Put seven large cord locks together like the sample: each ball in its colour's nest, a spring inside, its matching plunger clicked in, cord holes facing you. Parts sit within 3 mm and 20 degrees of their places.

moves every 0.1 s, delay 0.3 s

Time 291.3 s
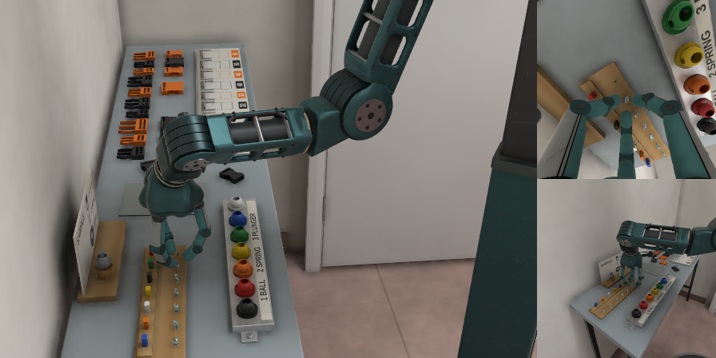C530 R462674482500600500557500418017t500483653i515509653m486508653e532613495

R500500500t500505500i495497500m505497500
Rt500505500i494497499m505497499
Rt500502498i496497497m504498497
Rt500505496i492495494m508495494
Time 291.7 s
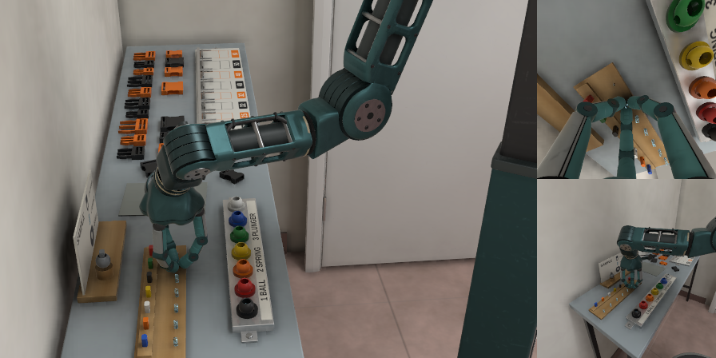C530 R462677482500600500557500418004t500489653i509505653m491505653e532613494

R500499500
R501492500i493496496m507496496
R503485498
R514479492
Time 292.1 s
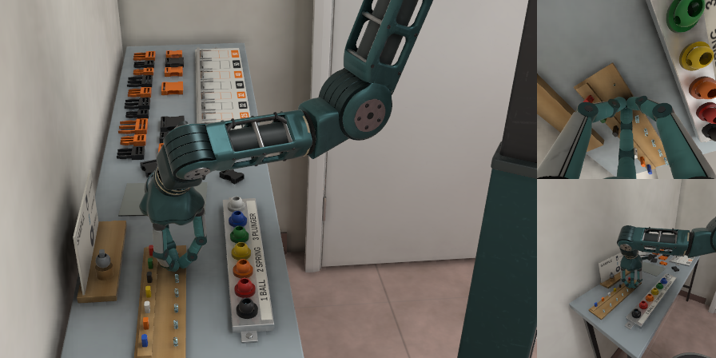C530 R462677482500600500557500418002t500490652i508505653m492504652e532613494

R527476484
R540484476
R548494471
R548500472
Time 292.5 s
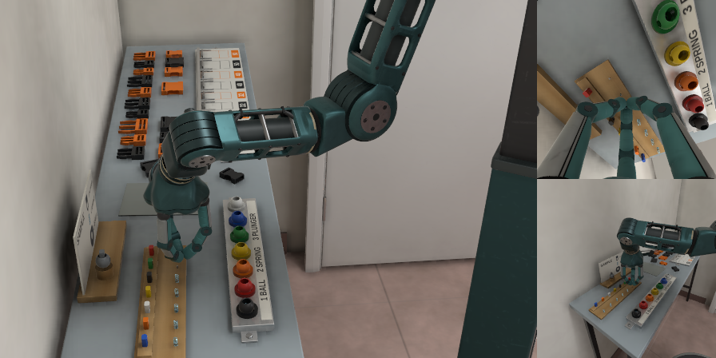C530 R466670479499600500557500418002t500490652i508505653m492504652e534614495

R540502476
R526507485
R512511493
R504508498
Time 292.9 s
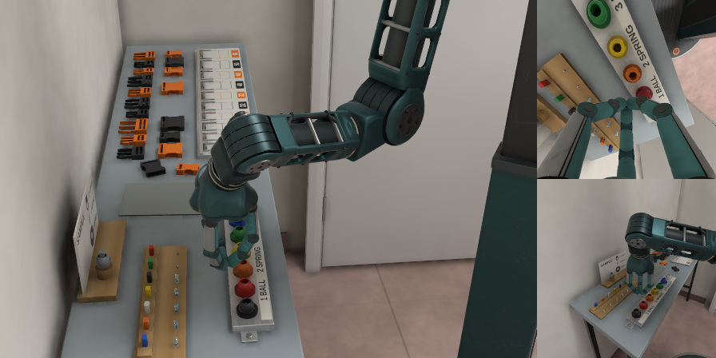C530 R485667468499600500557501418002t500490652i508505653m492504652e545616496

R501503499500500499500
hold
hold
R499501500t500504498i495496497m505497497
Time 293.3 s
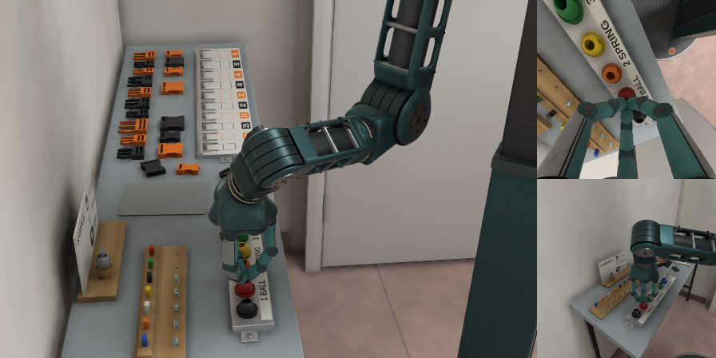C530 R490670465500600500557500418002t500490652i508505653m492504652e548617496

R499503500t500501499i498499499m502499499
Rt500499500i501500500m499500500
Rt500499500i501501500m499501500
Rt500498500i502501500m498501500
R500499500t500498500i502501500m498501500
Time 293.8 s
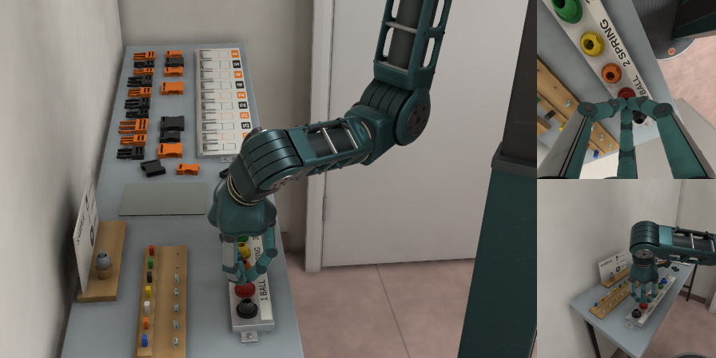C530 R490670465500600500557500418002t500490652i508505653m492505652e547617496

R497495501t500494500i506503500m495503500
R491491502t500494500i507504500m493504500
R476493507t500495500
R460498511
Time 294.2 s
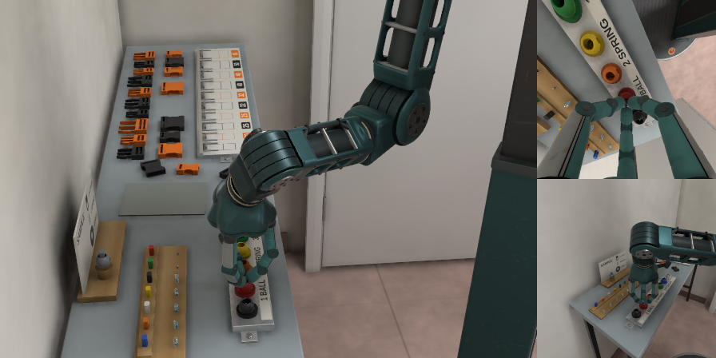C530 R490671465500600500557500418007t500488652i510506653m490506653e547617496

R449502515
R448504515
R461507512
R477510507
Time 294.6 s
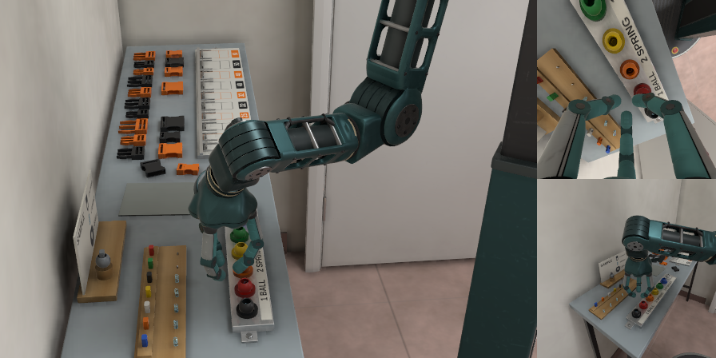C530 R480668468500600500557500418021t500482652i517510653m484509653e542616494

R491507503
hold
R501500500
hold
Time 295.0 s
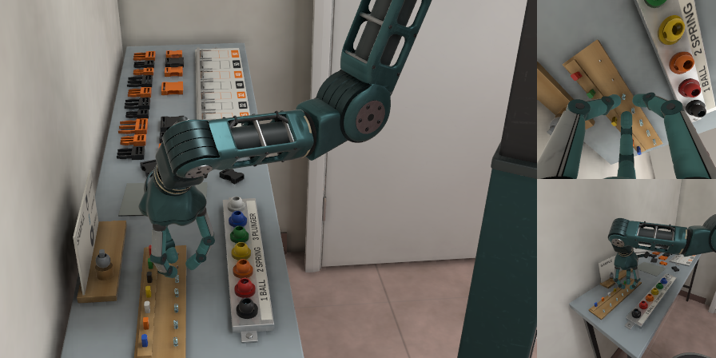C530 R463671473501600500557499418022t500481652i517510653m483510653e530612491

R500502500t500502501i497498500m503498500
R500509500t500504501i495497500m505497500
R500516500t500505500
R500513500t500506500i495497500m505497500
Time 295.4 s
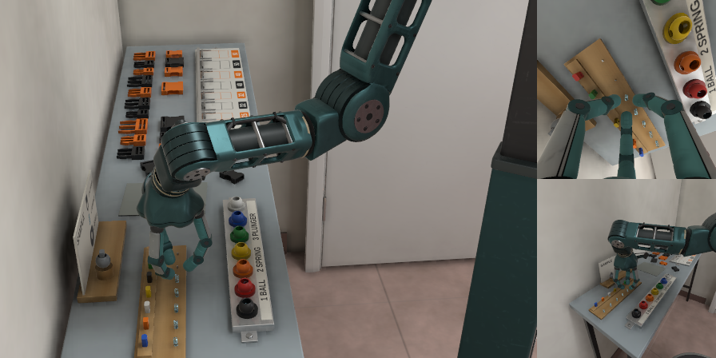C530 R462672473500600500557500418022t500481652i517510653m483510653e530612491

Rt500506500i495497500m505497500
R500501500t500505500i495497500m505497500
Rt500506500i495497500m505497500
Rt500502499i498499499m502499499
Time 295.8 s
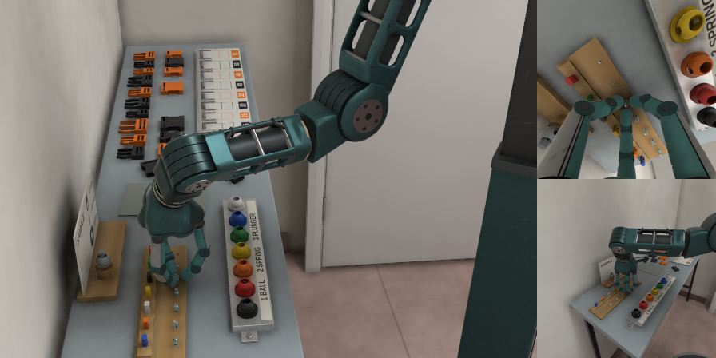C530 R462677473500600500557500418011t500487653i512507653m488507653e530612490

Rt500504497i494496496m506497496
Rt500506496i491495494m508495494
R500499500
R500493500i493496496m507496496
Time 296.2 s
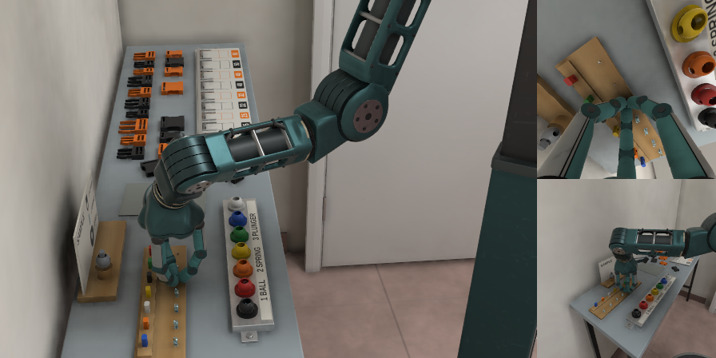C530 R462677473500600500557500418003t500491654i509505654m491505654e530612490

R502486501
R511480502
R523477504
R538483506
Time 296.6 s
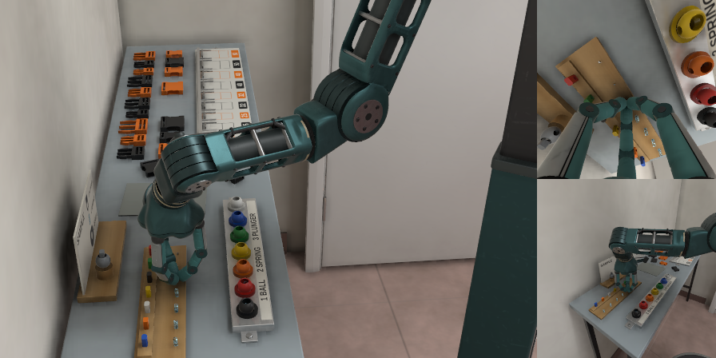C530 R462676473500600500557500418002t500491652i508505653m492505652e530612490

R549491507
R548498508
R539502507
R523507504
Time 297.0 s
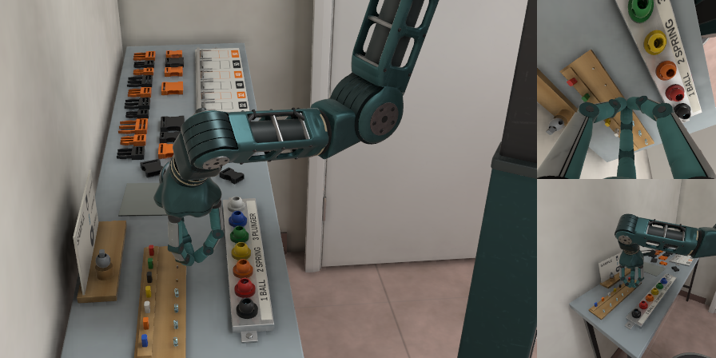C530 R472667474500600500557500418002t500491652i508505653m492505652e538615494

R509510501
R502508500
hold
hold
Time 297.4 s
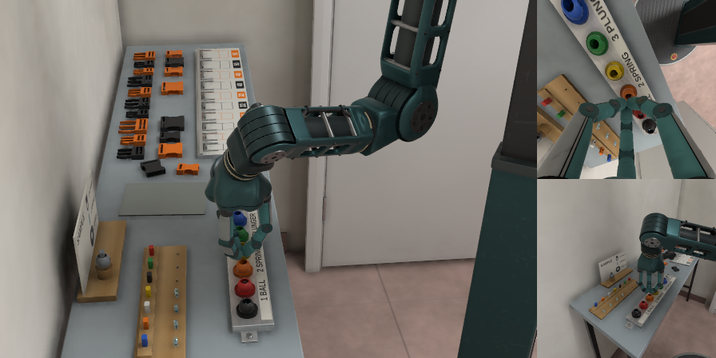C530 R488668477499600500557500418002t500491652i508505653m492505652e551618501

R500500500
Rt500504498i495496497m505497498
R499501500t500501499i498499499m502499499
R499502500t500499500i501500500m500500499
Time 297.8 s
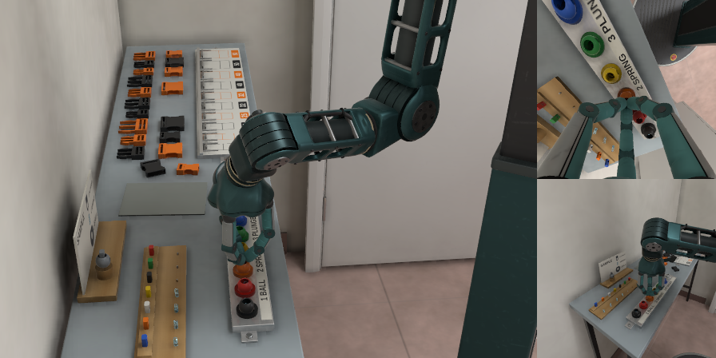C530 R489670477500600500557500418002t500491652i508505653m492505652e552618502

R500502500t500499500i501501500m499501500
Rt500498500i502501500m498501500
Rt500498500i502501500m498501500
R500499500t500495500i505503500m495503500
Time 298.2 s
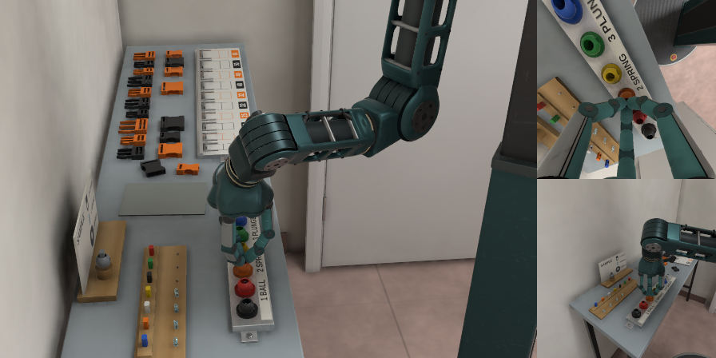C530 R489670477500600500557500418004t500490653i509505653m491505653e552618502

R497495499t500492500i507504500m494504500
R491492496
R477494488i503502500
R463498481t500499500
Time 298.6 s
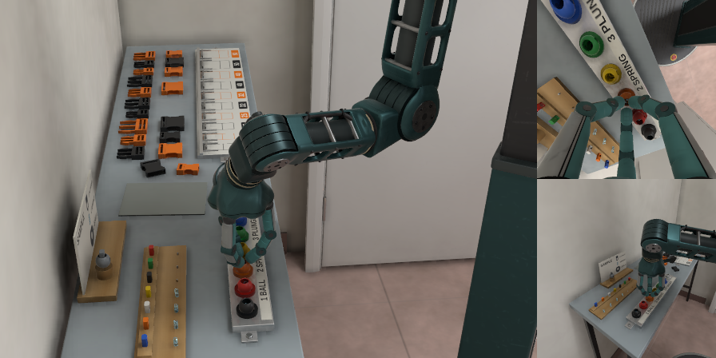C530 R489671477500600500557500418010t500487653i512507653m489506652e552618502

R452501475
R451503474
R463507481
R479510490
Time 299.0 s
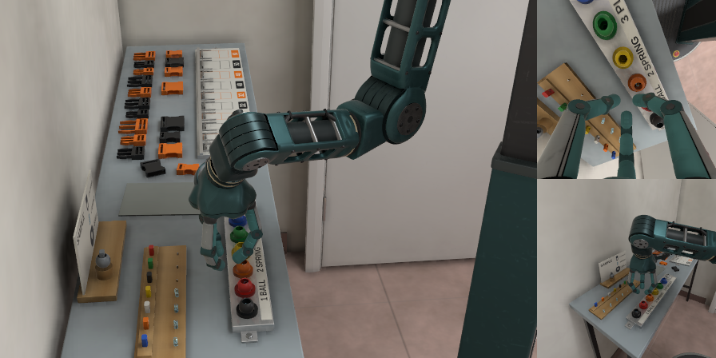C530 R480668472500600500557500418022t500481653i517510653m484509653e543616496

R492507496
hold
hold
hold
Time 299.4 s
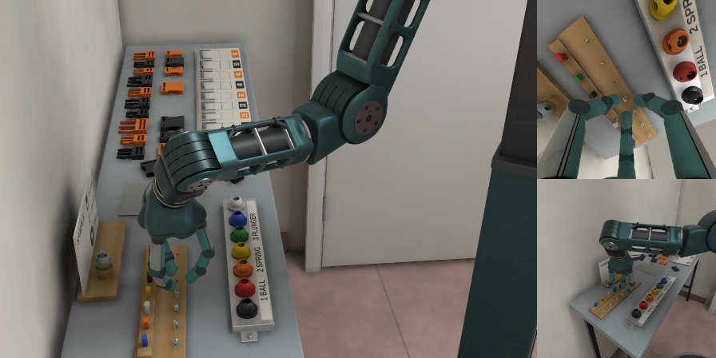C530 R464671464501600500557500418022t500480653i517510653m484509653e528610486

R500510500t500503500i497498500m503498500
R501517500t500506500i495497500m505497500
R501513500i495497500
R500505500t500506500i494497500m505497500
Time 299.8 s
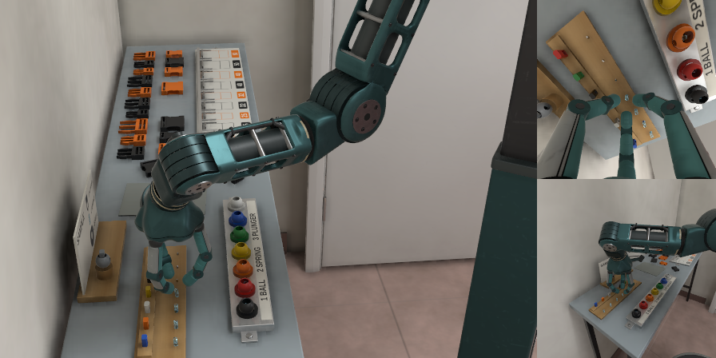C530 R463672464500600500557500418022t500480653i517510653m484509653e528610486

Rt500506500i494497500m505497500
Rt500506500i494497500m505497500
Rt500506499i494497499m505497499
Rt500503498i496497497
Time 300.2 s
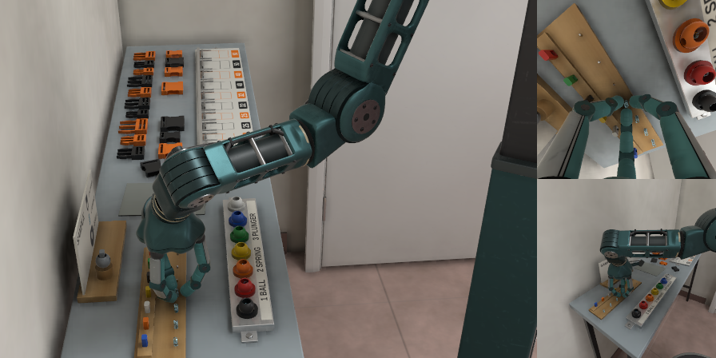C530 R463677464500600500557500418010t500487653i512507653m489507653e528610486

Rt500505496i492495494m508496495
R500499500i491495494
R500492500i492496495
R503484503
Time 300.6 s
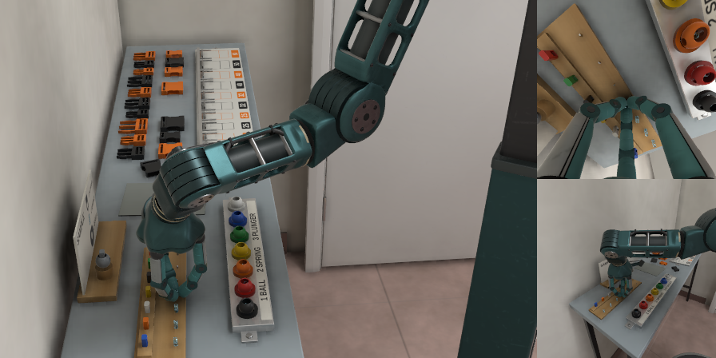C530 R463677464500600500557500418003t500491653i508505654m491505654e528610486

R513478513i493496496
R524477525
R535484536
R542494543
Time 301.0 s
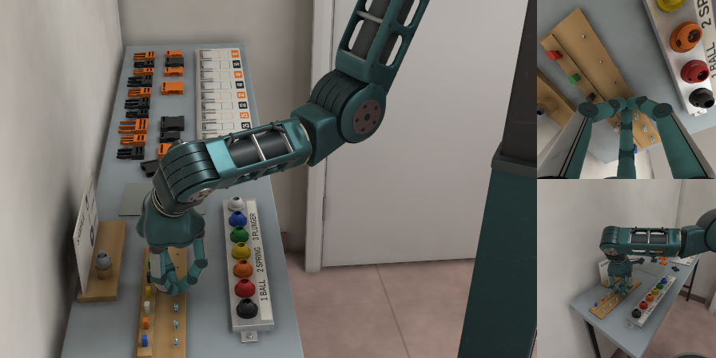C530 R464673464500600500557500418002t500491652i508504653m492505653e529610486

R541500542
R535502536
R522507523
R511511511
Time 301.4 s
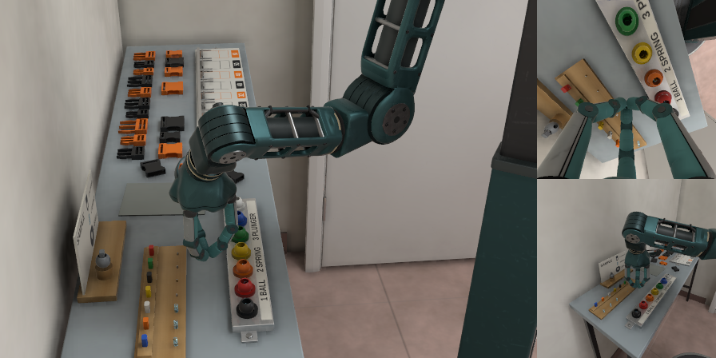C530 R477667478500600500557500418002t500491652i508505653m492505653e544616497

R503508503
hold
hold
hold
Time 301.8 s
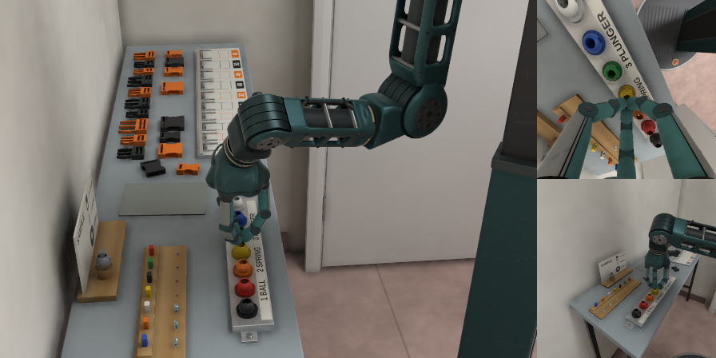C530 R488669489500600500557500418002t500491652i508505653m492505653e556618505

R501502500t500504498i495497497m505496496
R500503500t500501499i498499499m502499499
R500502500t500499500i501500500m499500500
Rt500499500m499501500
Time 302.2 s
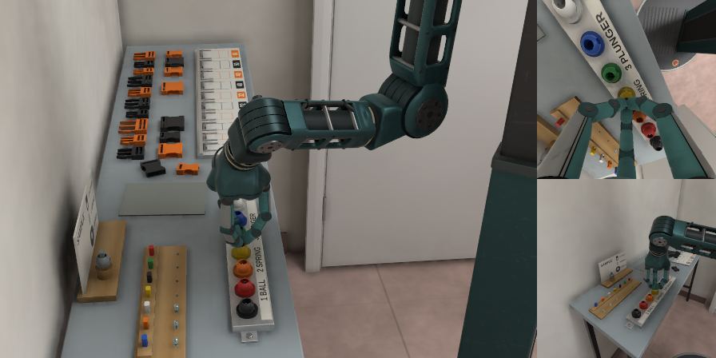C530 R488670489500600500557500418002t500491652i508505653m492505653e556618505

Rt500498500i501501500m498501500
Rt500498500i502501500m498501500
R499495498t500494500i505503500m495503500
R495491493t500493500i507504500m493504500
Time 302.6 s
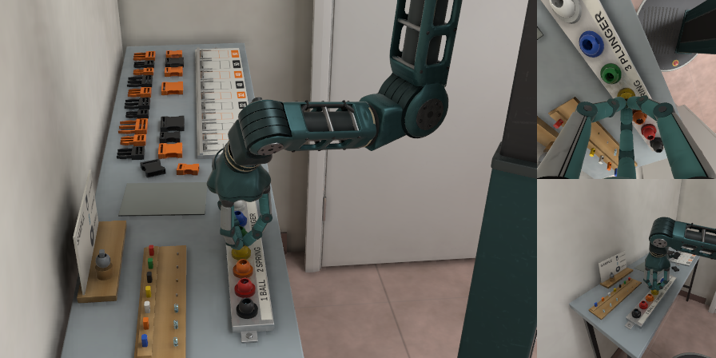C530 R488671489500600500557500418005t500489652i509505653m491505653e556618505

R486493480
R477498467m497502500
R468500456
R464501450
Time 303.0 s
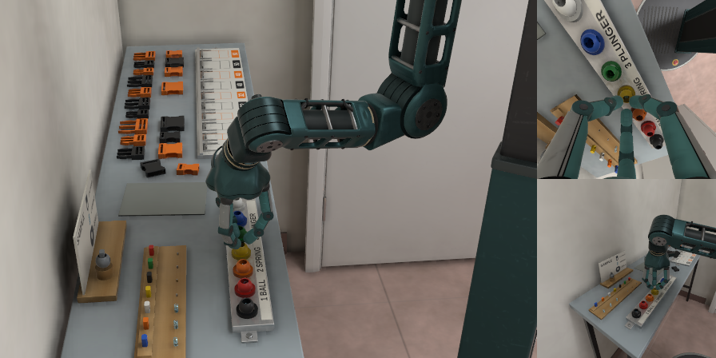C530 R487669487500600500557500418015t500484652i513508653m486508653e555618504

R465501449
R469503454
R478507468
R487510482
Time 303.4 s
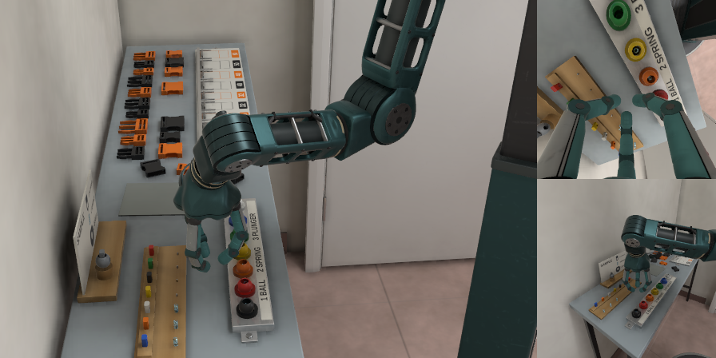C530 R474668470500600500557500418021t500481652i517510653m483510653e539615493

R495508493
hold
R500500500
hold
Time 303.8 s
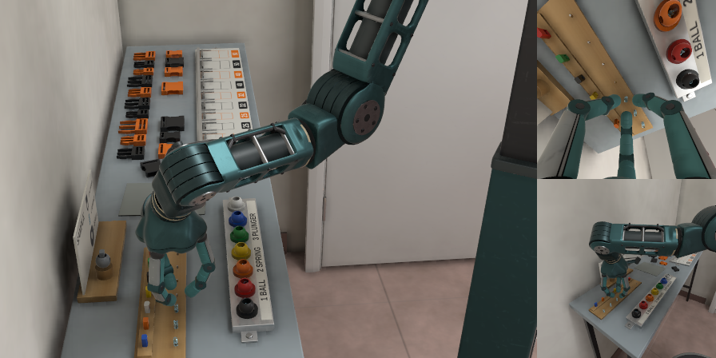C530 R464671455500600500557500418022t500481652i517510653m483510653e526608481

R500501500t500502501i497498500m503498500
R500509500t500504501i495497500m505497500
R500516500t500505500i495497500
R500512500t500506500i494497500m505497500
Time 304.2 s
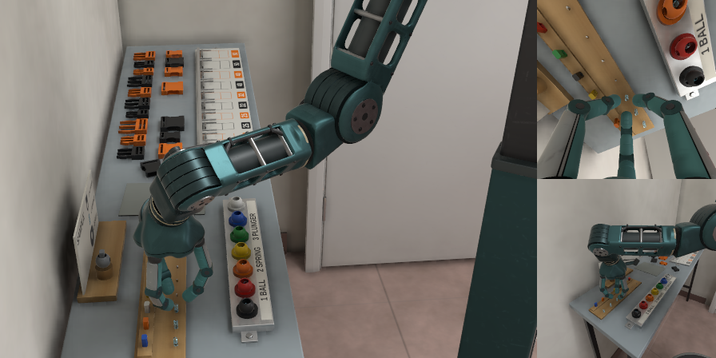C530 R464672455500600500557500418021t500481652i517510653m483510653e526608481

R500505500t500506500i494497500m505497500
Rt500506500i494497500m505497500
Rt500506499i494497499m505497499
Rt500503498i496498497m503498498
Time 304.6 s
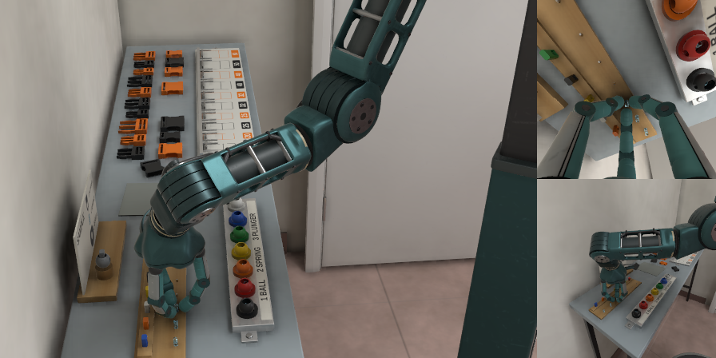C530 R464677455500600500557500418008t500488653i511506653m489506653e525607480

Rt500505496i492495494m507496495
Rt500506496i491495494m508495495
R500499500t500506497m507496496
R500492501
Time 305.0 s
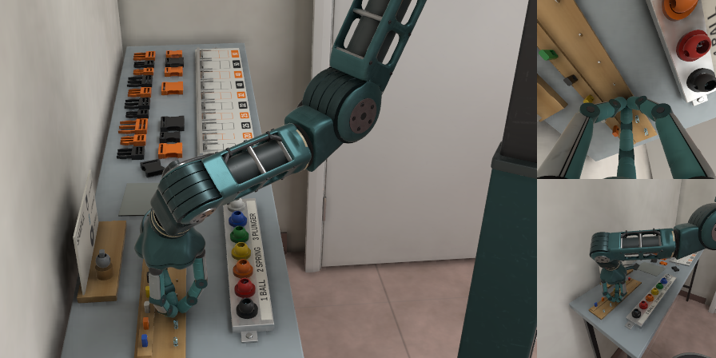C530 R464677455500600500557500418003t500491653i508505653m491505653e525607480

R502484504
R508477517
R516476533
R524485548
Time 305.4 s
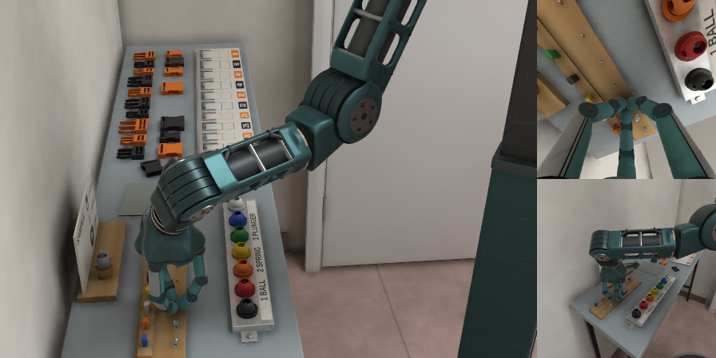C530 R464675455500600500557500418002t500491652i508504653m492505652e525608481

R528494557
R530499561
R529501560
R527502554
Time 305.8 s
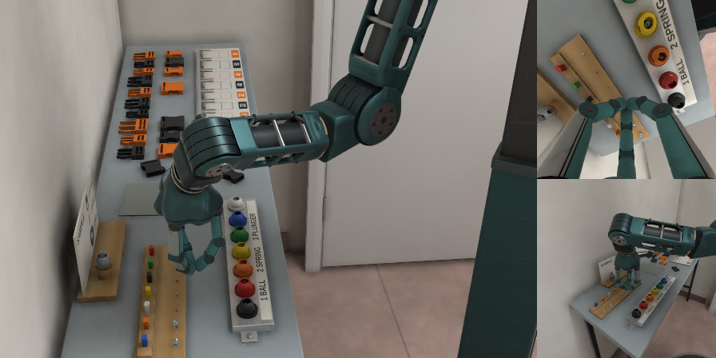C530 R472667470500600500557500418002t500491652i508504653m492505652e535613490

R523503546
R515507530
R507510514
R502507504
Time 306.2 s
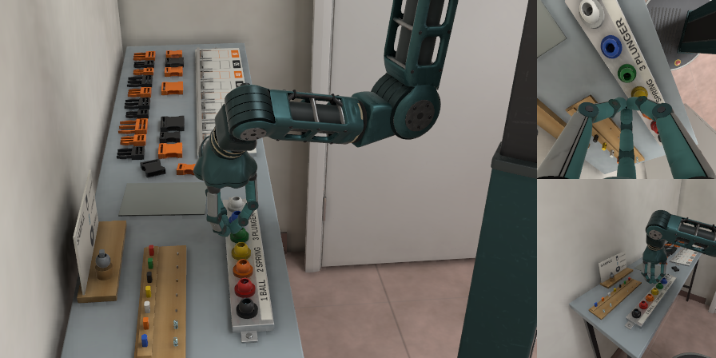C530 R484667495500600499557499418002t500491652i508504653m492505652e553618504

R500503501
hold
hold
R500501500t500504498i494496497m505497497
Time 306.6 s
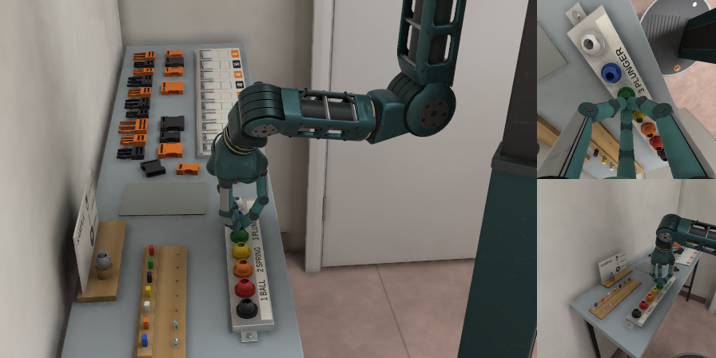C530 R487670501500600500557500418002t500491652i508504653m492505652e559618507

R500502500t500501499i498499499m502499499
R500502500t500499500i501500500m499500500
Rt500499500i501501500m499501500
Rt500498500i501501500m498501500
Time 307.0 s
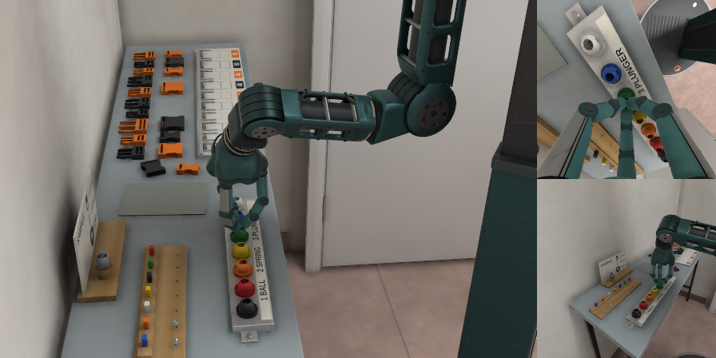C530 R487670501500600500557500418002t500491652i508505653m492505652e559618507

R500499499t500498500i502501500m498501500
R499495497t500495500i505503500m495503500
R496491491t500493500i507504500m494504500
R490493475
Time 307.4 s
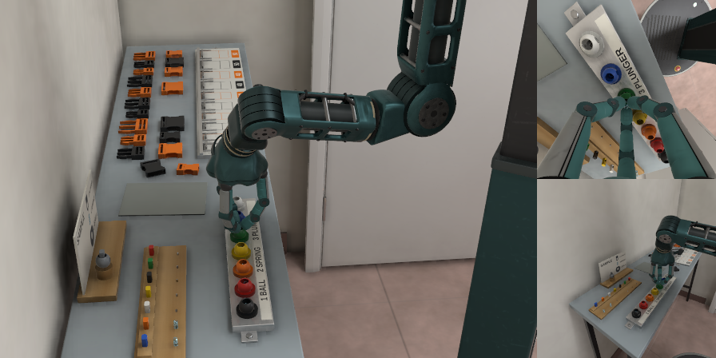C530 R487671501500600500557500418006t500488652i509505653m490506653e559618507

R483498458
R478500446
R476500440i501500499
R475500438
